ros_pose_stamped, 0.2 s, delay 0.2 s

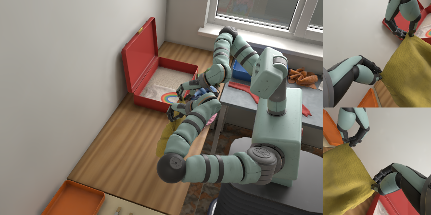R 455 -67 297, 24 0 -97, 94 23 23, 2, tips 12 34 103, 18 48 105, 3 49 105. L 455 72 296, 24 0 -97, -95 22 -23, 0, tips 12 -41 102, 20 -48 106, 5 -42 103. Base. Camera 232 958 1171, 22 -71 -67, -94 -34 4
right_pose: {position: {x: 0.4553, y: -0.0669, z: 0.2967}, orientation: {x: 0.615, y: 0.779, z: 0.074, w: 0.094}}
right_gripper: {position: 0.0019}
right_thumb: {thumb_x: 0.0120, thumb_y: 0.0340, thumb_z: 0.1032}
right_index: {index_x: 0.0181, index_y: 0.0477, index_z: 0.1051}
right_middle: {middle_x: 0.0030, middle_y: 0.0493, middle_z: 0.1051}
left_pose: {position: {x: 0.4552, y: 0.0720, z: 0.2960}, orientation: {x: -0.620, y: 0.775, z: -0.075, w: 0.093}}
left_gripper: {position: 0.0000}
left_thumb: {thumb_x: 0.0121, thumb_y: -0.0411, thumb_z: 0.1022}
left_index: {index_x: 0.0195, index_y: -0.0477, index_z: 0.1056}
left_middle: {middle_x: 0.0045, middle_y: -0.0417, middle_z: 0.1033}
base: {forward: 0.0000, left: 0.0000, turn_left: 0.000}

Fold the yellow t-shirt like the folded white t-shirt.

right_pose: {position: {x: 0.4163, y: -0.0667, z: 0.2656}, orientation: {x: 0.622, y: 0.782, z: 0.029, w: 0.037}}
right_gripper: {position: 0.0000}
right_thumb: {thumb_x: 0.0164, thumb_y: 0.0615, thumb_z: 0.0882}
right_index: {index_x: 0.0162, index_y: 0.0276, index_z: 0.0951}
right_middle: {middle_x: 0.0044, middle_y: 0.0384, middle_z: 0.0998}
left_pose: {position: {x: 0.4160, y: 0.0717, z: 0.2659}, orientation: {x: -0.624, y: 0.780, z: -0.031, w: 0.040}}
left_thumb: {thumb_x: 0.0169, thumb_y: -0.0643, thumb_z: 0.0880}
left_index: {index_x: 0.0157, index_y: -0.0261, index_z: 0.0948}
left_middle: {middle_x: 0.0041, middle_y: -0.0363, middle_z: 0.1000}
